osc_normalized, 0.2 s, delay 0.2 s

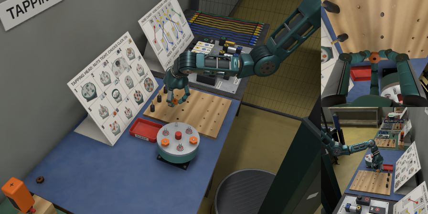R 277 435 71, 0 0 -100, -98 -21 0, 24, tips 0 -20 152, 17 10 152, -18 10 152. Base. Camera -535 771 846, 70 -23 -68, -32 -95 -1

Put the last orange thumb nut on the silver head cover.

[-0.152, 0.052, 0.081, -0.001, 0.009, 0.211, 0.87, 0.000, 0.000, 0.000, 0.000, 0.000, 0.000, 0.000, 0.000, 0.000, 0.000, 0.000, 0.000]
